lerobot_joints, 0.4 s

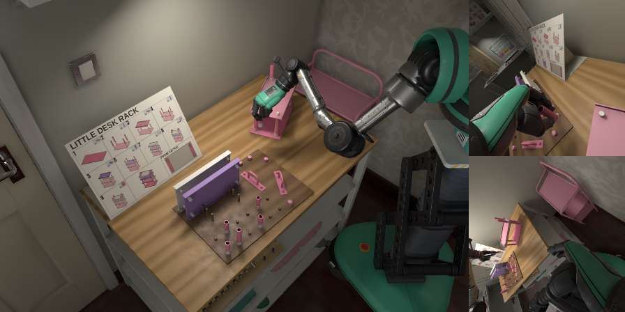R joints 8 55 -32 118 -81 56 -119, 306 -51 255, -49 86 -13, 64 26 -72, 96, tips 15 -12 123, 21 106 124, 4 106 125, -13 107 122, -28 104 102. L joints -18 38 31 103 0 -104 94, 241 633 179, 0 8 -100, 46 -88 -8, 7, tips 15 -35 124, 24 -58 126, 6 -56 125, -10 -43 56, -22 -42 51. Torso joints 381. Base. Camera -848 728 1152, 68 0 -74, 0 -100 -1
{"right_j1.pos": 8.3, "right_j2.pos": 54.6, "right_j3.pos": -31.8, "right_j4.pos": 118.3, "right_j5.pos": -80.9, "right_j6.pos": 56.4, "right_j7.pos": -119.4, "right_grip.pos": 100, "right_thumb_x.pos": 15.0, "right_thumb_y.pos": -12.1, "right_thumb_z.pos": 123.1, "right_index_x.pos": 21.1, "right_index_y.pos": 105.7, "right_index_z.pos": 124.2, "right_middle_x.pos": 4.0, "right_middle_y.pos": 106.3, "right_middle_z.pos": 125.3, "right_ring_x.pos": -12.5, "right_ring_y.pos": 106.7, "right_ring_z.pos": 121.6, "right_little_x.pos": -28.1, "right_little_y.pos": 104.4, "right_little_z.pos": 102.2, "left_j1.pos": -18.3, "left_j2.pos": 37.9, "left_j3.pos": 30.9, "left_j4.pos": 102.8, "left_j5.pos": 0.4, "left_j6.pos": -104.1, "left_j7.pos": 93.6, "left_grip.pos": 7, "left_thumb_x.pos": 15.0, "left_thumb_y.pos": -35.3, "left_thumb_z.pos": 123.9, "left_index_x.pos": 24.1, "left_index_y.pos": -57.8, "left_index_z.pos": 125.6, "left_middle_x.pos": 5.9, "left_middle_y.pos": -56.5, "left_middle_z.pos": 124.7, "left_ring_x.pos": -9.8, "left_ring_y.pos": -43.3, "left_ring_z.pos": 55.6, "left_little_x.pos": -22.1, "left_little_y.pos": -41.9, "left_little_z.pos": 50.7, "t1.pos": 380.6, "forward.pos": 0.0, "left.pos": 0.0, "turn_left.pos": 0.0}

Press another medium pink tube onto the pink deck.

{"right_j1.pos": 8.3, "right_j2.pos": 54.6, "right_j3.pos": -31.8, "right_j4.pos": 118.4, "right_j5.pos": -80.8, "right_j6.pos": 56.4, "right_j7.pos": -119.4, "right_grip.pos": 100, "right_thumb_x.pos": 14.9, "right_thumb_y.pos": -12.0, "right_thumb_z.pos": 123.1, "right_index_x.pos": 21.1, "right_index_y.pos": 105.6, "right_index_z.pos": 124.3, "right_middle_x.pos": 3.9, "right_middle_y.pos": 106.3, "right_middle_z.pos": 125.3, "right_ring_x.pos": -12.6, "right_ring_y.pos": 106.7, "right_ring_z.pos": 121.6, "right_little_x.pos": -28.2, "right_little_y.pos": 104.3, "right_little_z.pos": 102.2, "left_j1.pos": -0.9, "left_j2.pos": 46.1, "left_j3.pos": 18.6, "left_j4.pos": 91.3, "left_j5.pos": 3.5, "left_j6.pos": -102.6, "left_j7.pos": 86.3, "left_grip.pos": 0, "left_thumb_x.pos": 17.0, "left_thumb_y.pos": -48.3, "left_thumb_z.pos": 119.8, "left_index_x.pos": 22.7, "left_index_y.pos": -50.2, "left_index_z.pos": 122.9, "left_middle_x.pos": 5.8, "left_middle_y.pos": -52.6, "left_middle_z.pos": 122.9, "left_ring_x.pos": -9.9, "left_ring_y.pos": -43.0, "left_ring_z.pos": 55.6, "left_little_x.pos": -21.8, "left_little_y.pos": -41.9, "left_little_z.pos": 50.7, "t1.pos": 380.1, "forward.pos": -0.1, "left.pos": 0.1, "turn_left.pos": 0.0}
